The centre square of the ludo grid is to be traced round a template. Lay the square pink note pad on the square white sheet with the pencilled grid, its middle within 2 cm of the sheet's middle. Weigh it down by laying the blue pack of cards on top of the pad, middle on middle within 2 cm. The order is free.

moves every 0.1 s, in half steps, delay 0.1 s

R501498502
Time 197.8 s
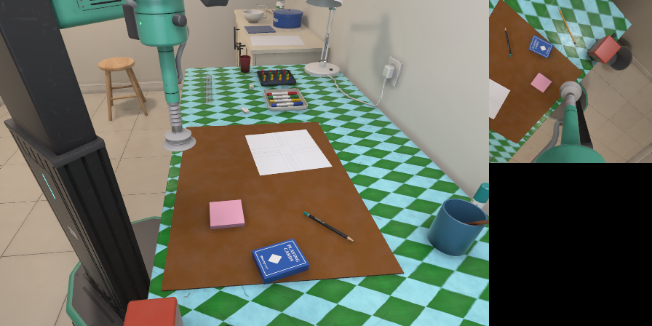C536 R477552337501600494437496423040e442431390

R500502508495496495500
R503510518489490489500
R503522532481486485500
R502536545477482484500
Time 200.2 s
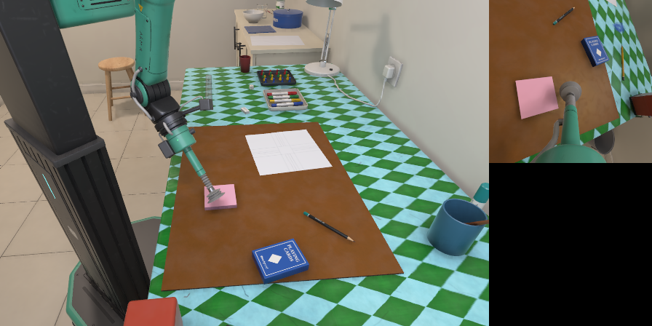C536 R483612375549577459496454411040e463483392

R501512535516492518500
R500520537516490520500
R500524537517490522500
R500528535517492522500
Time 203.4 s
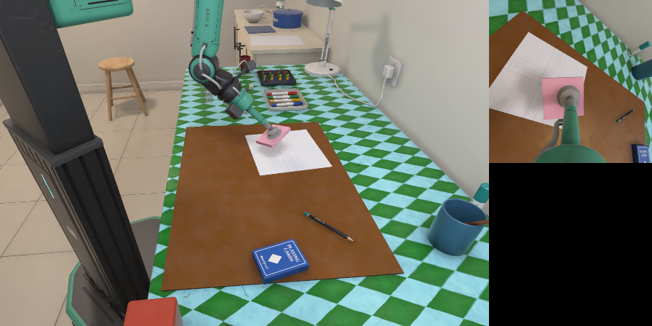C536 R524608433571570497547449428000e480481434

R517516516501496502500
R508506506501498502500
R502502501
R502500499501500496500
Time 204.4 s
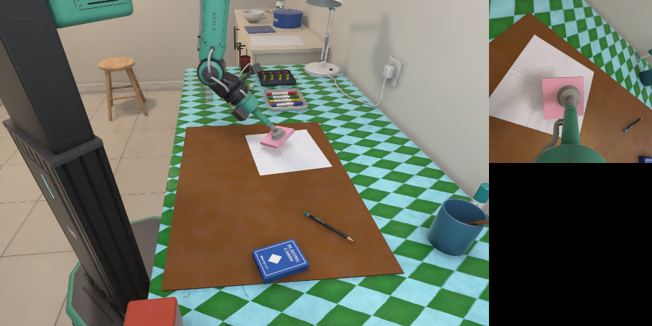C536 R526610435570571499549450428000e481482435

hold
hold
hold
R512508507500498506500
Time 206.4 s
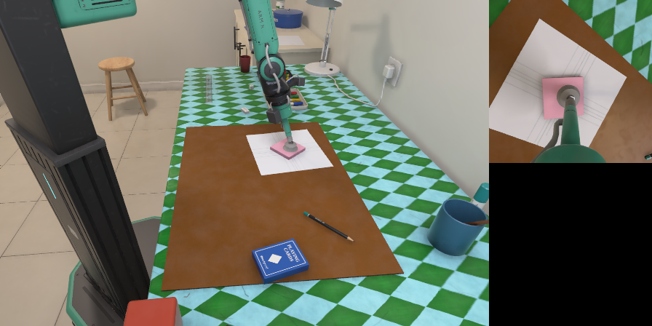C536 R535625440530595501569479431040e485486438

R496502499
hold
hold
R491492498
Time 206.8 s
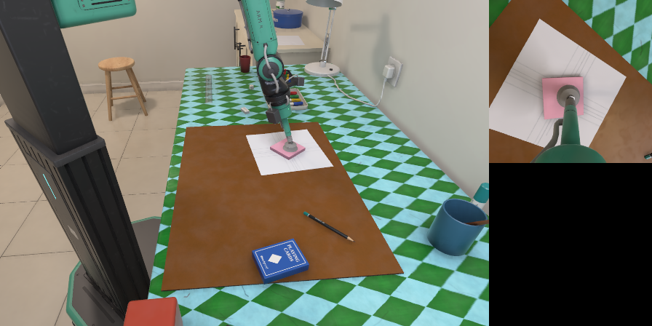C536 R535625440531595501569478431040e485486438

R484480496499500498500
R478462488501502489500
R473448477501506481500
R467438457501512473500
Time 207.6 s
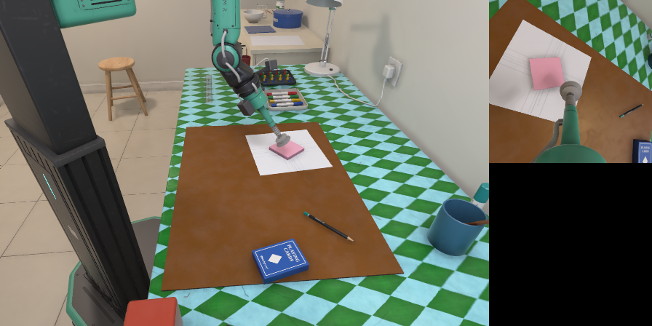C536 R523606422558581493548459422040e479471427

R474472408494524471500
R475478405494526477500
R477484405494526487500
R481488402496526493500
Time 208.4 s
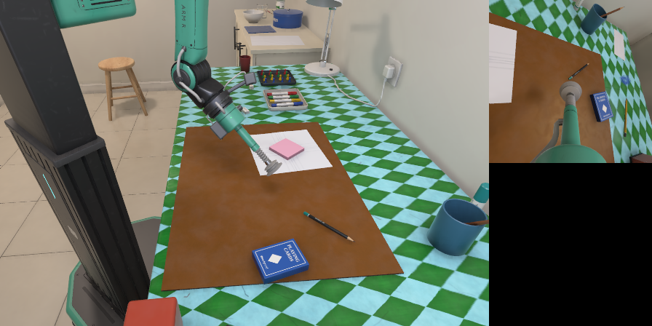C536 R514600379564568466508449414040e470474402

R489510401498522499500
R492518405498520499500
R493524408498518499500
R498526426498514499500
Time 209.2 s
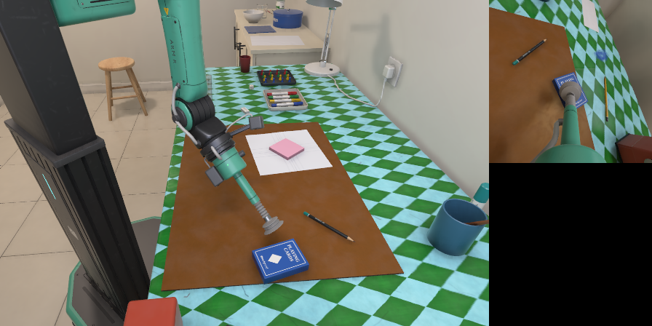C536 R513609349556568453491448415040e465484389

hold
hold
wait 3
R497496505
hold
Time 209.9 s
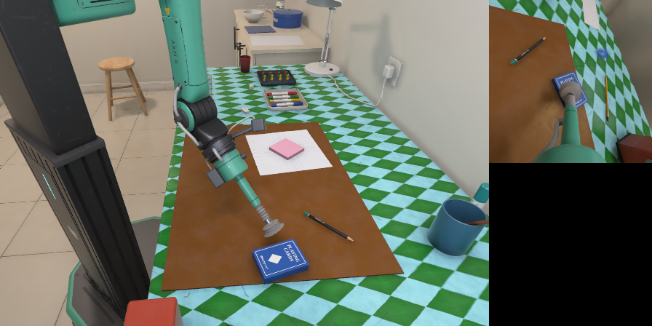C536 R513610349555569453491449414040e465484389

hold
hold
R504506491507502509500
R507514479513502517500
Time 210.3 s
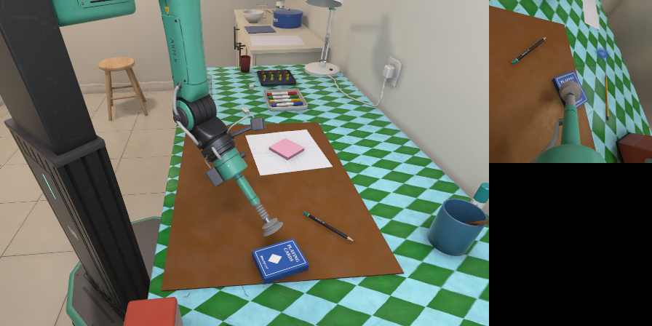C536 R513610349555570454492449414040e465483389

R508520477519502522500
R507524479522502525500
R506526484522502525500
R506526486522502525500
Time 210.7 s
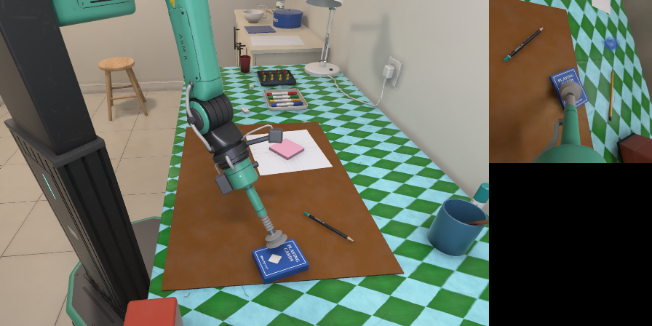C536 R515614344541583464498461408040e466483386

R507528488524502525500
R511526487522502525500
R509526489516500518500
R508526492510500512460
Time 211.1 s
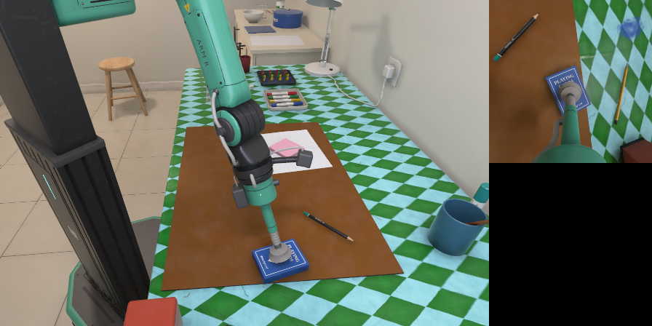C536 R517620340525594477502476403040e467491385

R505520496505500505500
R502512499
hold
hold
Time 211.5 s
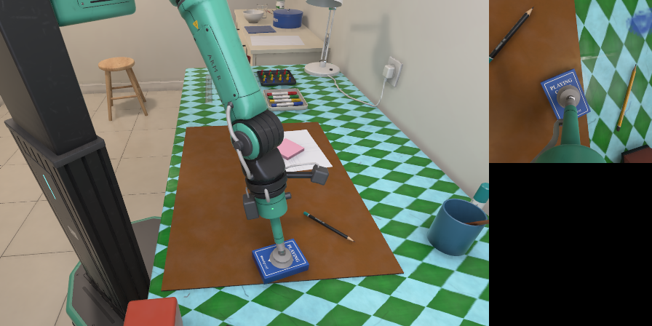C536 R518623339522596481503480402000e467496385

R502504499
hold
hold
hold
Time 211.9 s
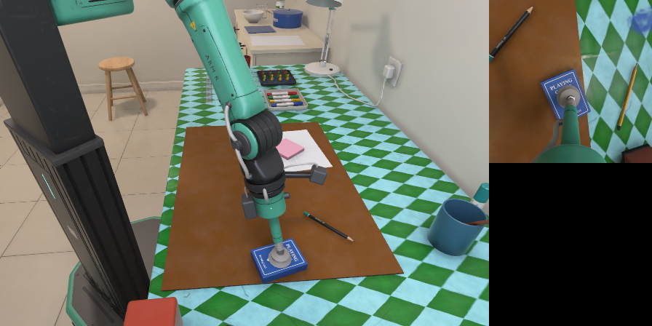C536 R518623339521596481503480402000e467497385

hold
R504492501
R505480505497500497500
R508460512491498490500
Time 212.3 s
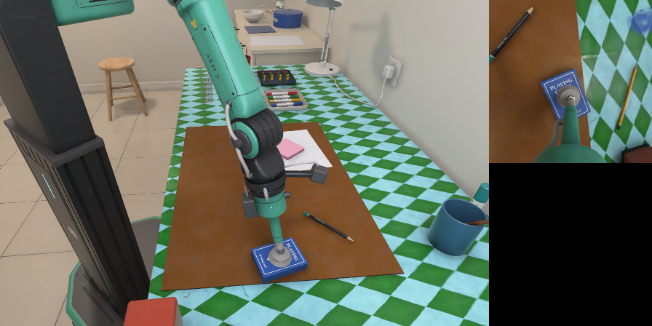C536 R518621340522596481503480402000e467494385

R508446527485494483500
R512438549479490477500
R514440571475488472500
R516450585477486469500
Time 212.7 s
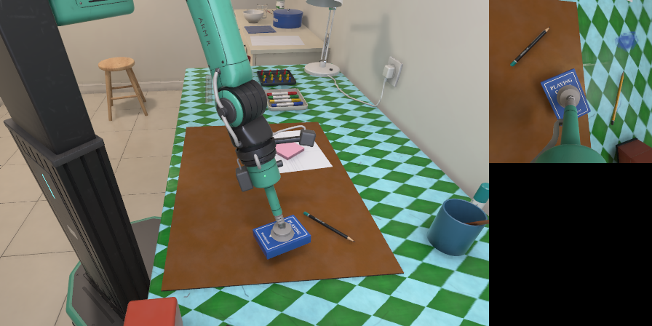C536 R519609350537588471505466406000e469477390

R517460589477484469500
R518470593479482471500
R520476592481480470500
R520482594487480475500
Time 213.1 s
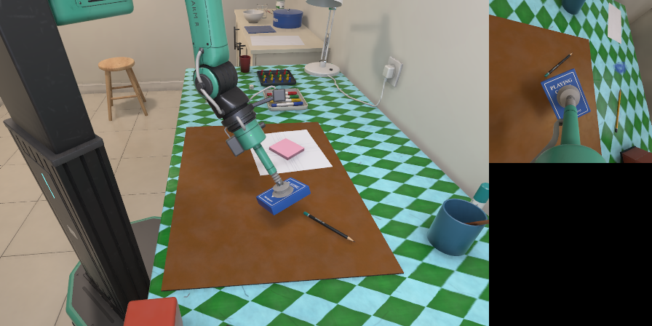C536 R522601370558574465509452413000e472473400

R519488597491478484500
R521490596495478491500
R519494597498478494500
R519498597499476496500
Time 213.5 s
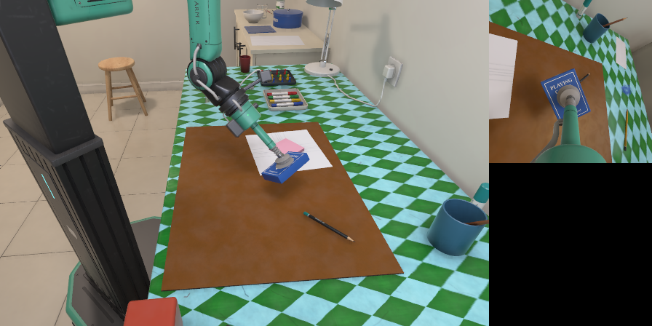C536 R525599391568568473519448417000e476473411

R517502599499476498500
R517504599499476498500
R517508597499476498500
R517514597499476498500
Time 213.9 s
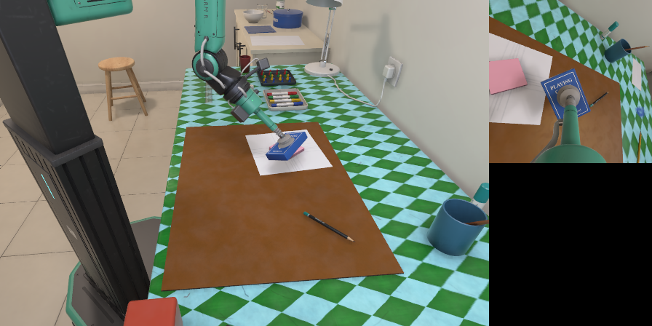C536 R528599413571568485533448421000e479474423

R516518593501478498500
R514522579501480498500
R513522561499484498500
R509518539501490502500
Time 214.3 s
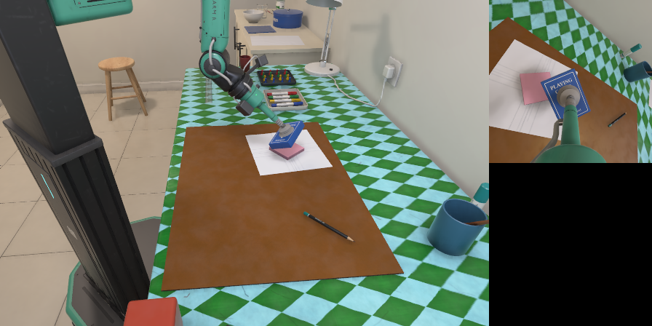C536 R531603430572569495545448427000e480478433

R506512521501494504500
hold
R502504501
hold
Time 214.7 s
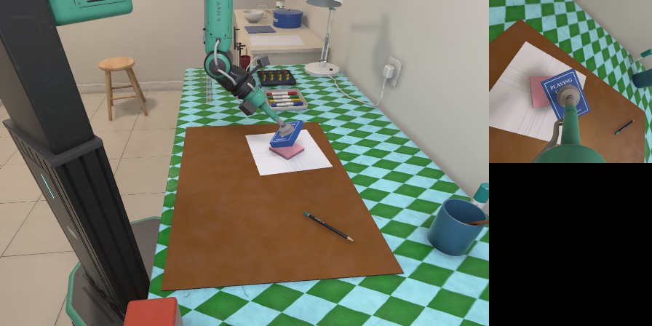C536 R531605433570571498548450428000e481478434

hold
Re513498501
hold
R504506507501500502500
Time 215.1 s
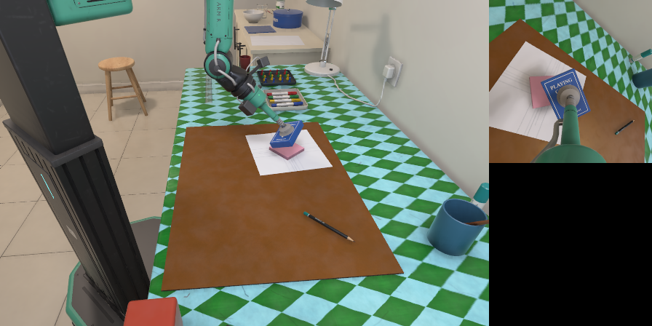C536 R531605433570571498548450428000e482478434

R507512517501496510500
R509520524500494521500
R511524526499494527500
R509530524500494529500
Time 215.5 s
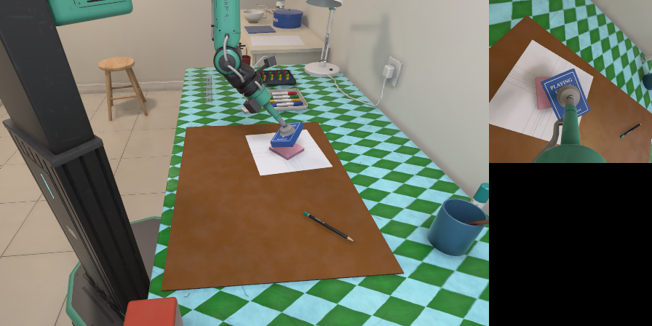C536 R532609437559581500557458430000e483475437

R508532521500494529500
R504534515500496529500
R503536512500498529500
R502532508501498525500
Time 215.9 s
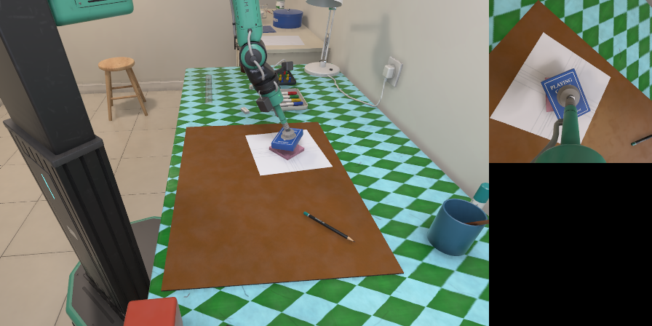C536 R533616441538592501568473432000e484478439

R503524503500500516500
R502516499500500506500
R502508501
R502504501500500500530
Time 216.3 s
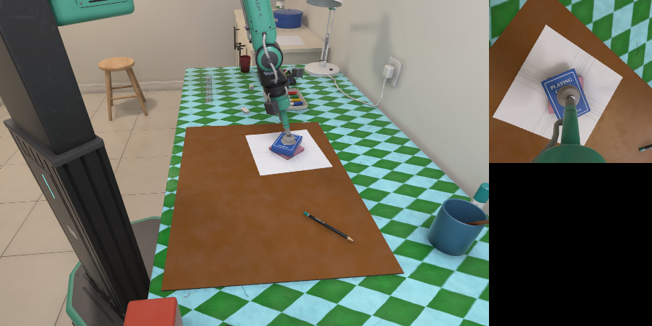C536 R533620441529596501570479432000e485481439

R502502501
hold
hold
hold
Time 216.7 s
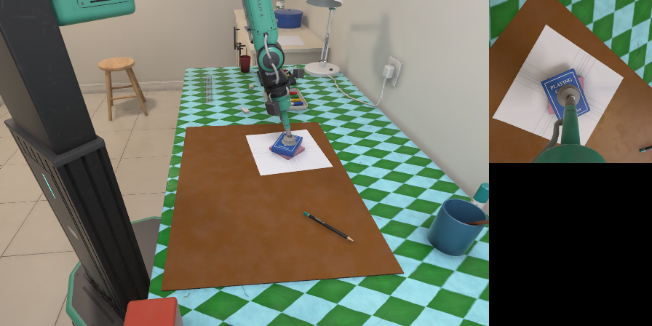C536 R534620442529596501570480432040e485480439

hold
hold
hold
hold
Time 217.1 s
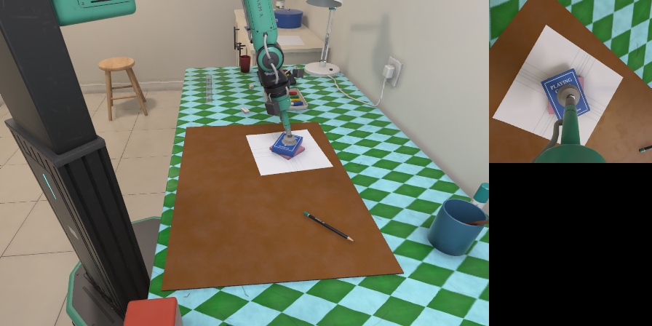C536 R534620442529596501570479432040e485480439

R494492500
R487478499
R483458499500500492500
R483440499500500479500
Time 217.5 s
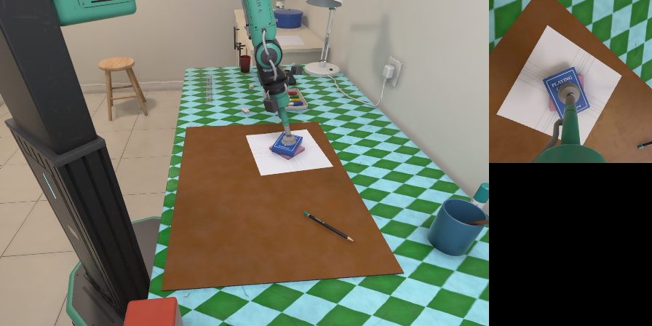C536 R532615442532595501570478432040e484475439

R481424499502500470500
R481416499502500464500
R485412500502500462500
R489416499500500463500
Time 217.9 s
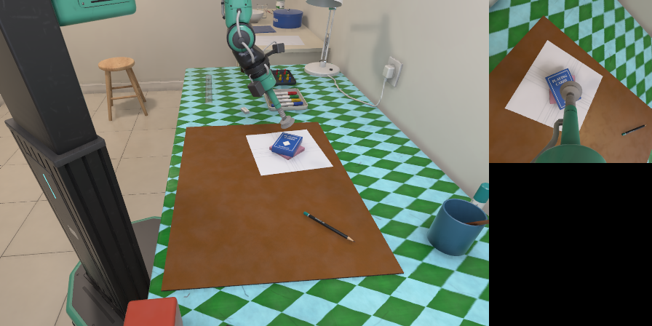C536 R528598441554584502562462431040e479462439

R494424500500500465500
R496438499502500468500
R498458499500500477500
R498476501
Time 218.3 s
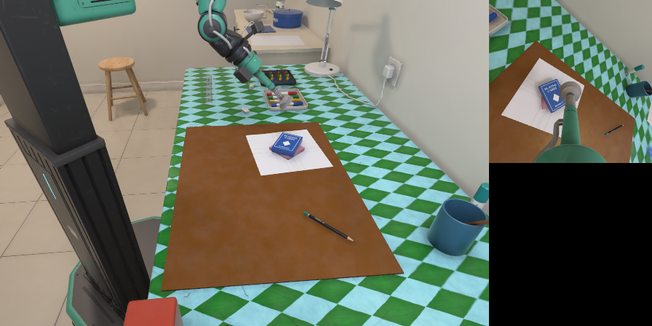C536 R527584441571570503552449431040e476457439

R501488502501500496500
hold
hold
R499500498
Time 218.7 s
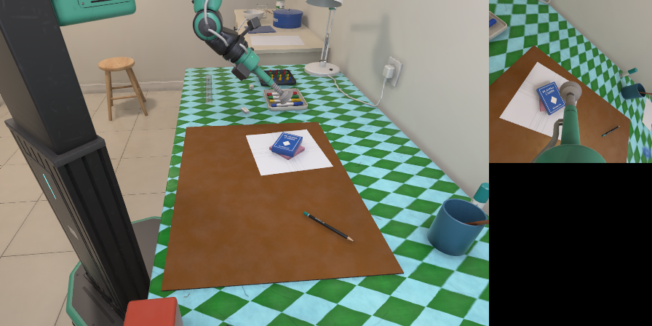C536 R527583441573569503551449431040e475456439

hold
hold
hold
hold
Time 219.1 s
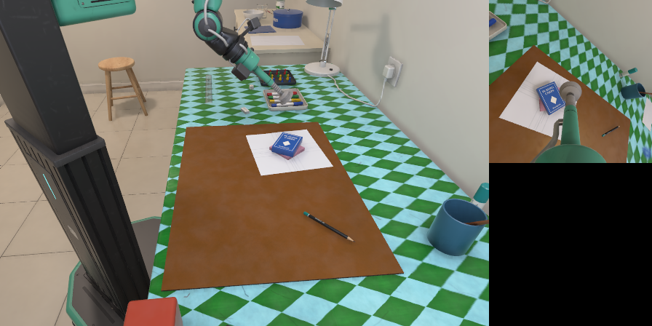C536 R527583441573569503551449431040e475456439

hold
hold
hold
hold
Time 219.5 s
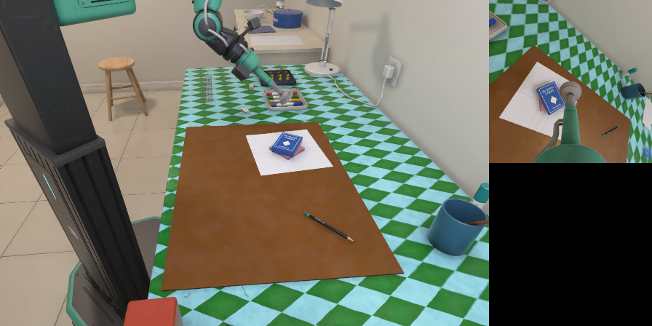C536 R527583441573569503551449431040e475456439

done
